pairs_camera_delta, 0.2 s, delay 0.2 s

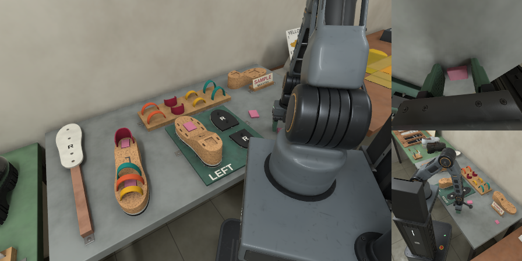R 334 -12 810, 4 76 65, 97 11 -20, 50. Base. Camera 555, -5 -75 -66

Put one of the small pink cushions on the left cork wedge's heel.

position x=+0 y=+0 z=+0 grip=-18 | base forward=+0 left=+0 turn_left=+0.0
